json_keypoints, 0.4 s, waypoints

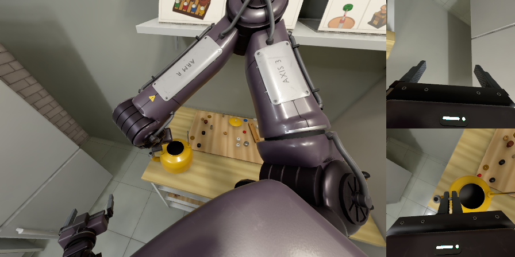R 456 -110 216, 47 -17 -87, -34 -94 0, 5. L 427 203 85, 88 -9 -47, 16 98 9, 110. Base. Head -35 48. Camera 119 -45 649, 55 -38 -74, -57 -82 0
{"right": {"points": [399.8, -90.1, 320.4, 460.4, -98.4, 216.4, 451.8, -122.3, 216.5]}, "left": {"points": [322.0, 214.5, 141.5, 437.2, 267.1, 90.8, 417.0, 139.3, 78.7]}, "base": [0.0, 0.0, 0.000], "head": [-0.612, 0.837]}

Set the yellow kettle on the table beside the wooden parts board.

{"right": {"points": [397.4, -84.5, 296.1, 456.9, -96.3, 192.1, 450.2, -115.1, 192.3]}, "left": {"points": [321.6, 214.7, 141.8, 436.9, 267.4, 91.1, 416.6, 139.6, 78.8]}, "base": [0.1, 0.1, 0.000], "head": [-0.610, 0.837]}
